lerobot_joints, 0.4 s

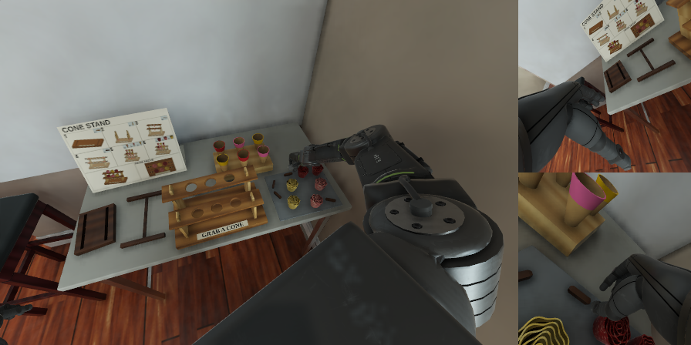R joints 55 54 -110 50 46 -7 70, 520 -513 53, 0 0 -100, 95 -31 0, 10, tips 12 23 104, 13 55 106, 5 37 63, -9 34 56, -18 33 50. L joints -32 56 19 134 40 -65 30, 377 348 262, 0 0 -100, -100 0 0, 81, tips 13 10 103, 18 -89 104, 3 -89 105, -11 -90 102, -24 -88 86. Torso joints 931. Base. Head -34 52. Camera 115 -43 775, 51 -35 -78, -57 -82 0
{"right_j1.pos": 55.5, "right_j2.pos": 53.7, "right_j3.pos": -110.3, "right_j4.pos": 50.4, "right_j5.pos": 45.8, "right_j6.pos": -7.3, "right_j7.pos": 70.3, "right_grip.pos": 13, "right_thumb_x.pos": 12.5, "right_thumb_y.pos": 23.0, "right_thumb_z.pos": 104.5, "right_index_x.pos": 12.8, "right_index_y.pos": 55.1, "right_index_z.pos": 105.5, "right_middle_x.pos": 5.3, "right_middle_y.pos": 36.8, "right_middle_z.pos": 62.8, "right_ring_x.pos": -8.7, "right_ring_y.pos": 33.8, "right_ring_z.pos": 55.7, "right_little_x.pos": -18.1, "right_little_y.pos": 33.2, "right_little_z.pos": 50.4, "left_j1.pos": -31.7, "left_j2.pos": 56.0, "left_j3.pos": 18.5, "left_j4.pos": 133.7, "left_j5.pos": 40.1, "left_j6.pos": -64.5, "left_j7.pos": 29.5, "left_grip.pos": 100, "left_thumb_x.pos": 12.6, "left_thumb_y.pos": 10.3, "left_thumb_z.pos": 103.3, "left_index_x.pos": 17.7, "left_index_y.pos": -89.0, "left_index_z.pos": 104.3, "left_middle_x.pos": 3.4, "left_middle_y.pos": -89.5, "left_middle_z.pos": 105.3, "left_ring_x.pos": -10.6, "left_ring_y.pos": -90.1, "left_ring_z.pos": 102.1, "left_little_x.pos": -23.7, "left_little_y.pos": -87.8, "left_little_z.pos": 85.8, "t1.pos": 931.2, "forward.pos": 0.0, "left.pos": 0.0, "turn_left.pos": 0.0, "pan.pos": -34.5, "tilt.pos": 51.5}

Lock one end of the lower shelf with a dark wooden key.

{"right_j1.pos": 54.0, "right_j2.pos": 46.8, "right_j3.pos": -117.5, "right_j4.pos": 40.2, "right_j5.pos": 51.9, "right_j6.pos": -1.5, "right_j7.pos": 71.5, "right_grip.pos": 13, "right_thumb_x.pos": 12.8, "right_thumb_y.pos": 23.0, "right_thumb_z.pos": 104.1, "right_index_x.pos": 12.8, "right_index_y.pos": 55.1, "right_index_z.pos": 105.1, "right_middle_x.pos": 5.3, "right_middle_y.pos": 36.7, "right_middle_z.pos": 62.9, "right_ring_x.pos": -8.7, "right_ring_y.pos": 33.7, "right_ring_z.pos": 55.9, "right_little_x.pos": -17.9, "right_little_y.pos": 33.2, "right_little_z.pos": 50.5, "left_j1.pos": -31.7, "left_j2.pos": 56.1, "left_j3.pos": 18.4, "left_j4.pos": 133.6, "left_j5.pos": 40.1, "left_j6.pos": -64.5, "left_j7.pos": 29.5, "left_grip.pos": 100, "left_thumb_x.pos": 12.6, "left_thumb_y.pos": 10.3, "left_thumb_z.pos": 103.3, "left_index_x.pos": 17.8, "left_index_y.pos": -89.0, "left_index_z.pos": 104.3, "left_middle_x.pos": 3.4, "left_middle_y.pos": -89.5, "left_middle_z.pos": 105.3, "left_ring_x.pos": -10.6, "left_ring_y.pos": -90.1, "left_ring_z.pos": 102.1, "left_little_x.pos": -23.7, "left_little_y.pos": -87.8, "left_little_z.pos": 85.8, "t1.pos": 931.2, "forward.pos": 0.0, "left.pos": 0.0, "turn_left.pos": 0.0, "pan.pos": -34.3, "tilt.pos": 51.6}
